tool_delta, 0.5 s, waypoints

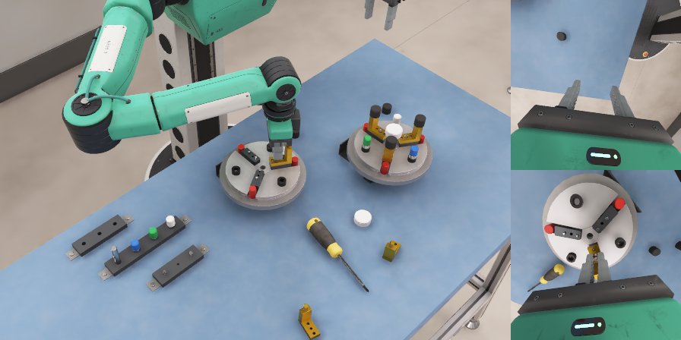R 45 996 940, 0 100 0, -7 0 100, 8. L 311 918 1331, 0 100 0, -66 0 75, 56. Base. Camera 1116, 0 75 66, 100 0 0

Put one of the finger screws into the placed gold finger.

R500501507500500500492 L500500500 B500500500
